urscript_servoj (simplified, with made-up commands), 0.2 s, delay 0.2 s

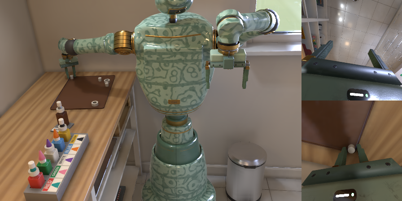R joints 134 103 65 53 -63 -91 20, -262 -688 905, 1 -1 -100, 54 -84 1, 32. L joints 131 29 -108 71 162 -124 83, 534 207 1240, 0 0 -100, 0 100 0, 110. Torso joints 351. Base. Camera 1537 102 1746, -86 -14 -49, -12 99 -6
right: servoj([2.3340, 1.7967, 1.1330, 0.9328, -1.0997, -1.5888, 0.3431])
right: rq_move(181)
left: servoj([2.2822, 0.5009, -1.8826, 1.2329, 2.8245, -2.1693, 1.4505])
left: rq_move(0)
set_torso([0.351])
set_base([0.000, 0.000, 0.0000])

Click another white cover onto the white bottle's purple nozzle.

right: servoj([2.3342, 1.7985, 1.1329, 0.9312, -1.0994, -1.5876, 0.3426])
right: rq_move(255)
